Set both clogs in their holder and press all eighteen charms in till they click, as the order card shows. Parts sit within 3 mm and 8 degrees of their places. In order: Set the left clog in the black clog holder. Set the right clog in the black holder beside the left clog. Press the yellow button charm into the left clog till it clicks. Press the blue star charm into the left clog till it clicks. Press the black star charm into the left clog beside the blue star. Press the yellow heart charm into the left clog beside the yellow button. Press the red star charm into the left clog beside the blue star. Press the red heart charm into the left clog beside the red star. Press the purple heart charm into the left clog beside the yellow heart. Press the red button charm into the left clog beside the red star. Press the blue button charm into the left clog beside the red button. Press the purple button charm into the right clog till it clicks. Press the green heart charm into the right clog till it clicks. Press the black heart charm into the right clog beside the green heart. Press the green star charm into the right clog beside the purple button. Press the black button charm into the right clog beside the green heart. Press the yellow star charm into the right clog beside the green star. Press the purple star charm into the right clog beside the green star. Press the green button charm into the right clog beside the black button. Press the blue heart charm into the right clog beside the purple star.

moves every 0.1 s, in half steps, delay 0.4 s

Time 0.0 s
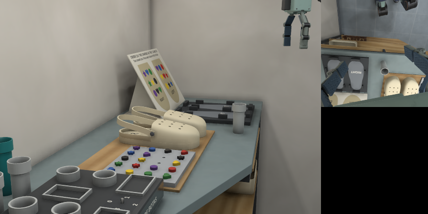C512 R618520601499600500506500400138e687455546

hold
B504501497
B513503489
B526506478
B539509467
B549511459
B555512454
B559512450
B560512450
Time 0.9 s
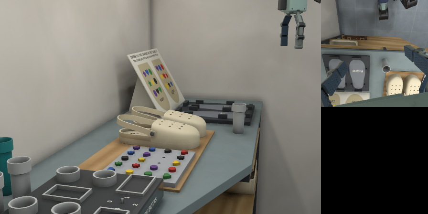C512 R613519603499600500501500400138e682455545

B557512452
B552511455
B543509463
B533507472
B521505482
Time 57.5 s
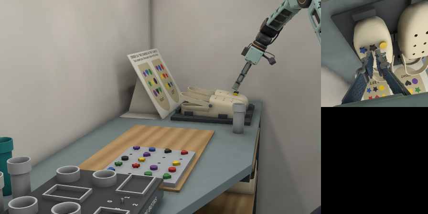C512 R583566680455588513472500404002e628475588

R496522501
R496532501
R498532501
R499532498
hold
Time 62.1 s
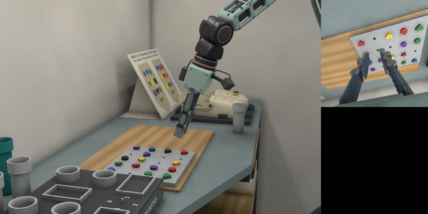C512 R514569513469595509471500404030e605461534

R501514502
hold
R502500499
hold
hold
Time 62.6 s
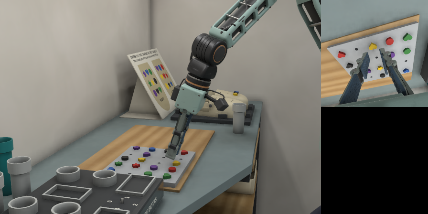C512 R508581501470595509471499404030e595467531

hold
R500514500
R500526500
R499522498
hold
R500500500
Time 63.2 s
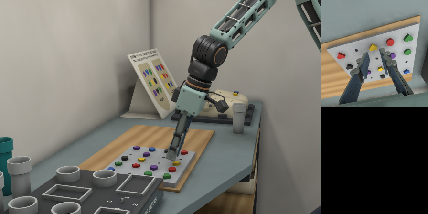C512 R508581501469595509471499404030e594467531

R501500502500500500479
hold
R500500500
hold
R500496500
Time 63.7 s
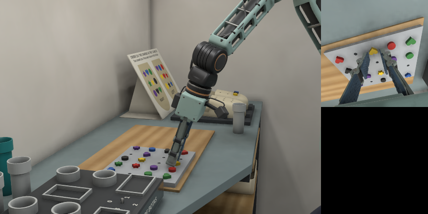C512 R508585501469595509471499404030e592468531

R500482500
R501464504
R507448519
R516440537
R526444565
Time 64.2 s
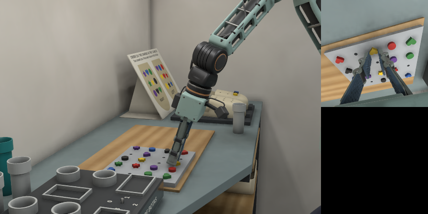C512 R509585501469595509471499404021e593468531

R533454584
R536464593500500500500
R537472597
R539476596503500501500
R537478597
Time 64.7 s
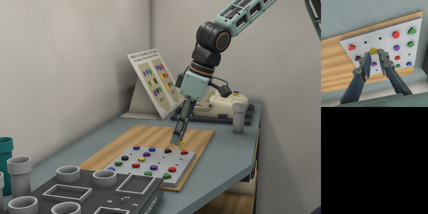C512 R512571509469595508471499404021e604462535

R539480601503502501500
R538484599
R540486598503500501500
R538486599
R539486601501500504500
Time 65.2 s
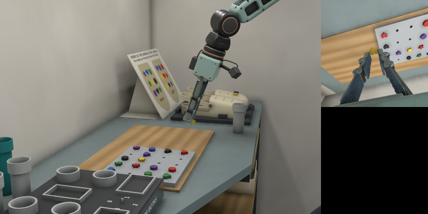C512 R522563536467594509471499404021e623456536

R538488599501500504500
R538490599503500503500
R538492599503500503500
R539492601
R539492601501500504500
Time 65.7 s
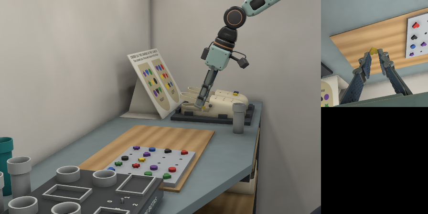C512 R532559564465593509471499404021e633455534

R537494597501500504500
R538494599503500503500
R537496601503500503500
R537498601
R539498601501500504500
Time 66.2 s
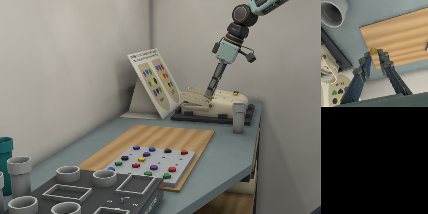C512 R543556591461592510471499404021e634455537

R539498601
R538498603503502503500
R538500603503502503500e494514560
R539502601
R538504599501500504500
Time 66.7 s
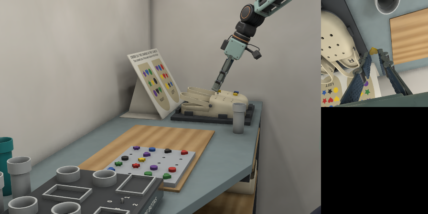C512 R553555619458590511472499404021e630456546

R534506600
R534508600
R536510598
R531514591
R522522573
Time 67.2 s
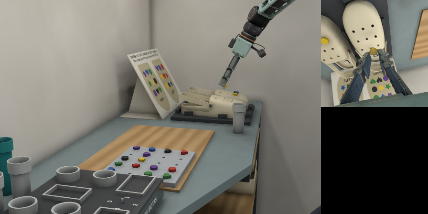C512 R564555647456589512472499404021e628461564

R514530550503502501500
R505528526
R499522509
R498512501
hold
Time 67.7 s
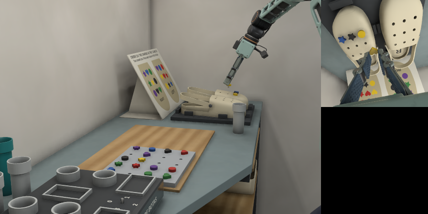C512 R572558671456589512472499404021e627471583

hold
R497504499
R496510499
R496512499
R498512501
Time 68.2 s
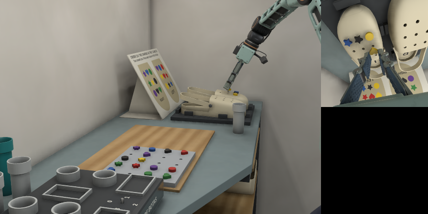C512 R573564676455588513471500404021e626473586

R498512501
R498514501
hold
hold
R500502500
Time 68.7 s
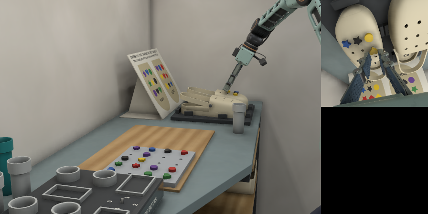C512 R572566676455588513471500404021e626474587

hold
R500510500
R498526501
R496532501
R496532501
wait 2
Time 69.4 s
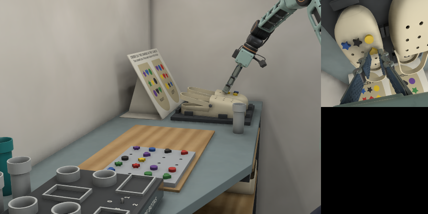C512 R572568676455588514471500404021e626474587

R498514501
R500502500497498499500
R500500500
R500498500500500500510
R500498500499500498506
hold
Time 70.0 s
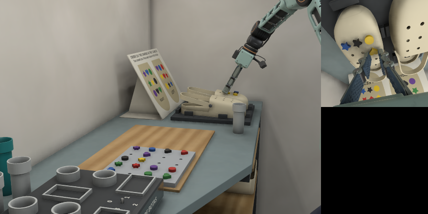C512 R572569676455588514471500404021e626475587

R500500500500500500500
R500498500
R502484499
R501468491500500500503
R490464465
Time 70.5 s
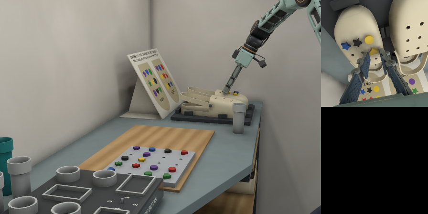C512 R572568676455588513472500404027e626475588

R473470437
R460478419
R456484408499500498500
R453488406
R452490405
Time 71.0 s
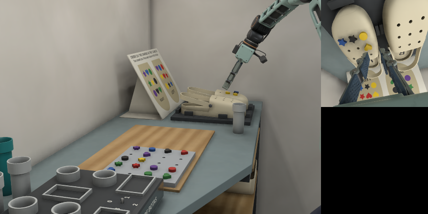C512 R571562670455588513471500404030e626471583

R453494406497500497500
R452494403
R450496403499498496500
R450498403
R451498405499500496500
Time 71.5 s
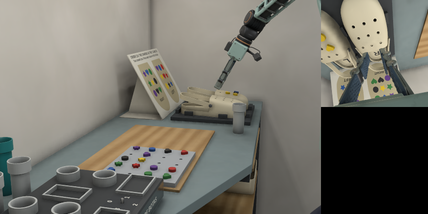C512 R558558645456589514471500404030e626462565

R452498405
R451500405497500497500
R451502405
R451502407499500496500
R451500407499498496500
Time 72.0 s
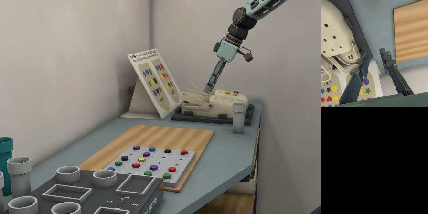C512 R544557618458590513471500404030e626457551

R451502405499498496500
R451504405499500496500
R450506403
R450506403497500497500
R451506407497500497500
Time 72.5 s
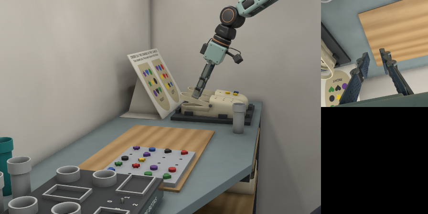C512 R531558592461592512471500404030e626456543

R449506408499500496500
R449508406
R449510406497500499500
R451510405497500499500
R450512403499500498500
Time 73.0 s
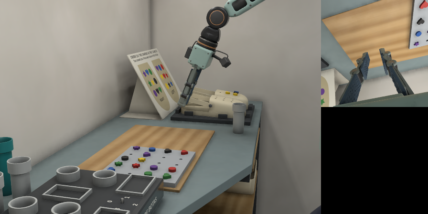C512 R517559566465593510471500404030e621457540

R451512407499500498500
R451514407
R451518405497498499500
R449520408
R450522410499500498500
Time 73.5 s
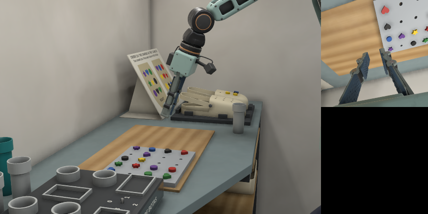C512 R504562539468594510471500404030e608460538

R451526407
R453534413
R459538421
R470542441
R481542464
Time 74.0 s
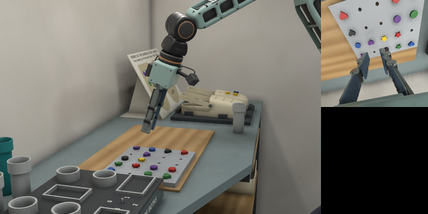C512 R490567513470595509471500404030e592468530

R489536483
R496526495
R500514500
hold
hold
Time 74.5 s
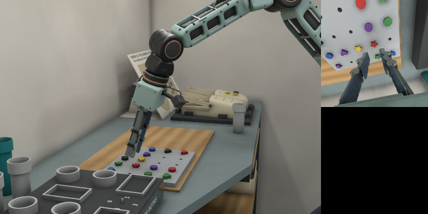C512 R482578497470595509471500404030e579479521

hold
R500514500
R500526500e489510506
R500522500e491508505
R500508500
hold
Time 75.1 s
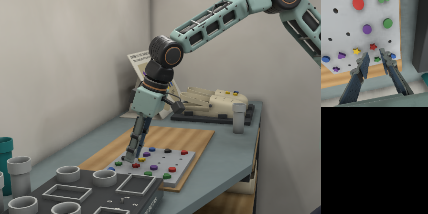C512 R481581497469595509471500404030e578480520

R500502500
R500502500500500500479
hold
hold
hold
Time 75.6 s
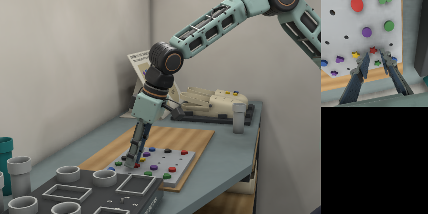C512 R481585497469595509471500404030e577481521

hold
hold
R500490500
R500472500
R506454511
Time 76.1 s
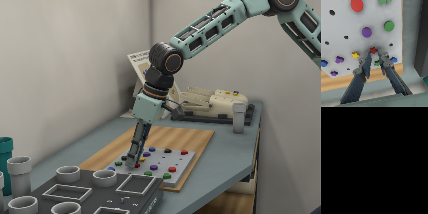C512 R481585497469595509471500404020e577481521

R517442530
R529442556
R538452576
R545462588
R549470593
R549474595500500500500
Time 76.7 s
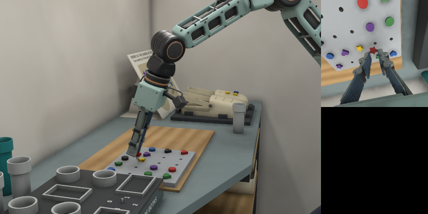C512 R483576500469595509471500404020e581477523

R550478597
R550480597503500501500
R549482595
R549484595
R549486595501500502500
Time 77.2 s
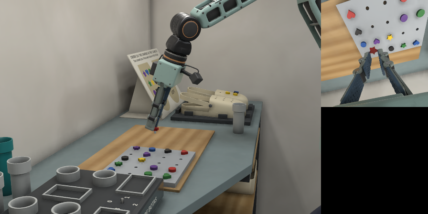C512 R495566523468594508471499404020e597465534

R550488597
R551488599503502501500
R548490595503502501500
R550490597501500502500
R550492597501500502500
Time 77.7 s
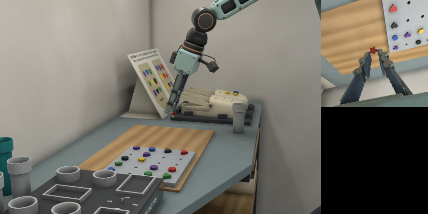C512 R509561550466594509472499404020e613459539

R551492599503500501500
R548492595503500503500
R550494597
R550496597501500502500
R549496599501500504500
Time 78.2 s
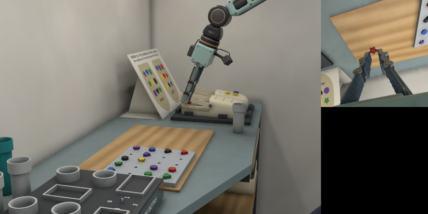C512 R522558577464593510471499404020e623456542

R548494597
R550494597503500503500
R549498595
R548498597503500503500
R548500597
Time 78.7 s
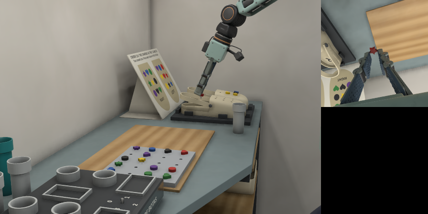C512 R536556604461591511472499404020e626456546

R548500597501500502500
R548500597501500504500e503518556
R549500599
R550502597
R548504597501502502500
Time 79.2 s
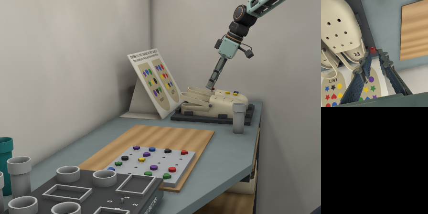C512 R549555631459590513472501404020e625459555

R546506598
R546506598503500501500
R546510596503500501500
R544512592
R538518582
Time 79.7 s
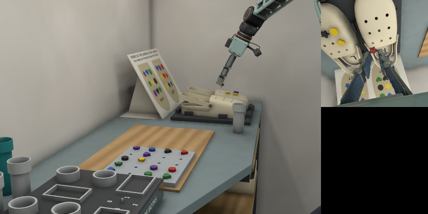C512 R563556658457589513472500404020e625465572

R527526563
R514528539
R502526518
R498518505
hold
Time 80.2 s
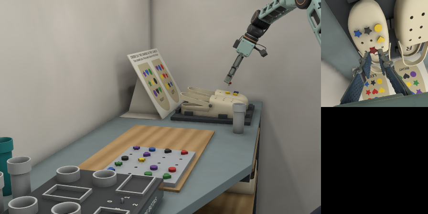C512 R575559684456589513472500404020e627478591

hold
hold
R499504498
R497508499
R496510499
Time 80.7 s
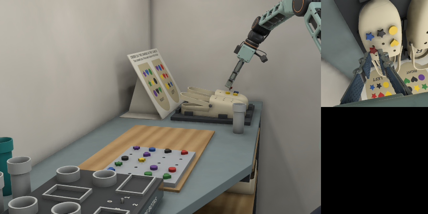C512 R577564689456589514472501404020e627482596

R497510499
R497512499
R498512501
R498510501
R500502500501500502500
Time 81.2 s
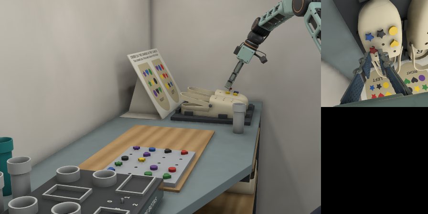C512 R576566689456589514472501404020e627482596

R500502500
hold
R500504500
R498518501
R496530501
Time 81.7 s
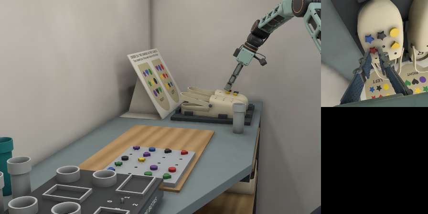C512 R576568689456589514472501404020e627483597

R496532501
hold
hold
R498514501
R500502500
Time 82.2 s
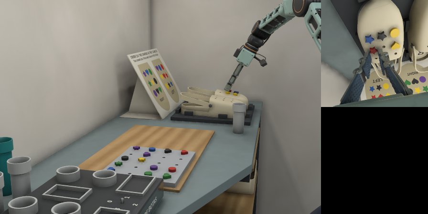C512 R576568689455588515472501404020e627483597

R500498500
R500498500499498498510
R500498500500498500506
R501498502500500500500
hold
R500498500
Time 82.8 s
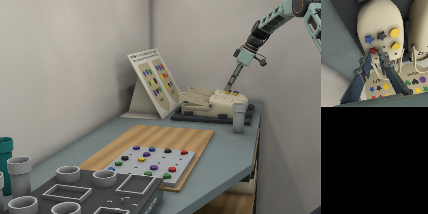C512 R576568689455588514472501404020e627483597

R501484497
R503468490500500500504
R493462464
R480470435
R470476413
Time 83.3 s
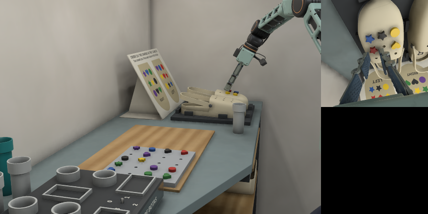C512 R576568689456589513472501404026e627483597

R467484403
R463488399497500499500
R463490399497500497500
R462494397
R463496399499500496500
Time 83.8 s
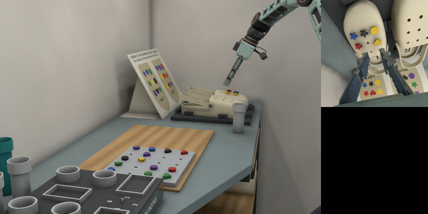C512 R572560676455588514472501404030e627473585

R464498400
R464498400497498497500
R462500397496498495500
R462502401496500495500
R461502399496500495500
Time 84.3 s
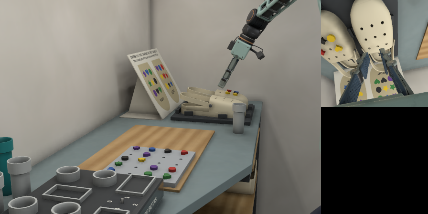C512 R562557648457589514472501404030e627461565

R464502400
R463504399499500496500
R461504399499500496500
R462506401496500495500
R463506403
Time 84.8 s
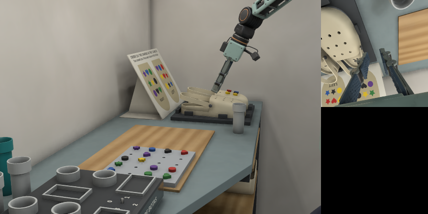C512 R552557621460591512472500404030e629457549

R462508401499500496500
R461508399499500496500
R461512399497500497500
R462512401497500497500
R462514401
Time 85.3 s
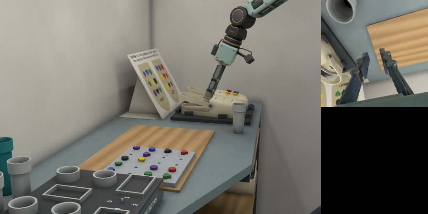C512 R542559593464593511471500404030e631455539

R459516400499500498500
R462518401499500496500
R462520401
R463524403497500499500
R461528406
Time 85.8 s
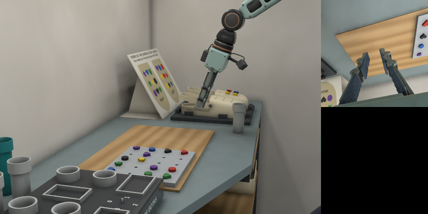C512 R531562565467594510471500404030e629455537

R463536411
R469540420
R477544438
R486544461
R494538483
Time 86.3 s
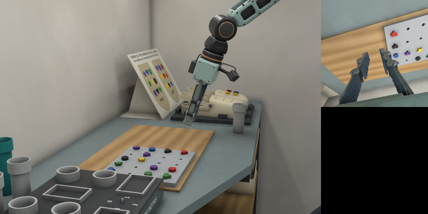C512 R521568538469595509471500404030e618457537

R499526496498498501500
R502514499
R500504500
hold
hold
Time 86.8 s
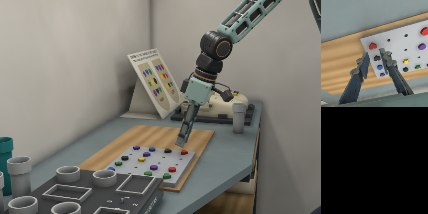C512 R515580523469595509470500404030e605461536

R499512503
R497522503
R497518503
R498506501
hold
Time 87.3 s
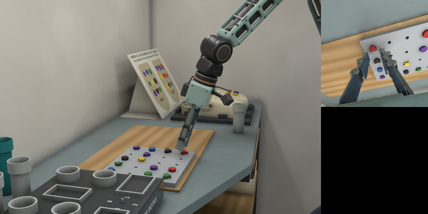C512 R515582523469595508471499404030e605462536

hold
R500500500500500500479
hold
hold
hold
hold
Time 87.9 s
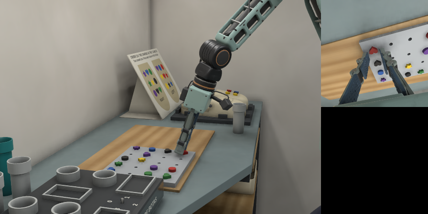C512 R515585524469595508471499404030e602463536

hold
R500498500
R500482500
R501462504
R509444520
R518436543
